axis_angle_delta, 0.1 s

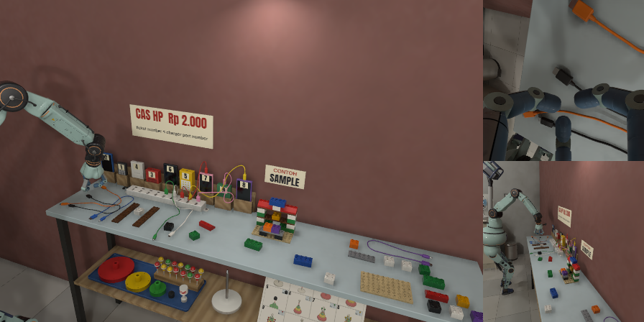R 429 -279 67, 19 35 -92, -43 -81 -40, 20, tips 0 -12 132, 19 11 133, -18 10 133. Base. Camera -866 -1158 829, 91 13 -39, 15 -99 4

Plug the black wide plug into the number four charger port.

gripper: 1.4; thumb: 0.0 1.1 -0.6; index: 0.0 0.0 0.0; middle: 0.0 0.0 0.0
base: 0.0 0.0 0.0
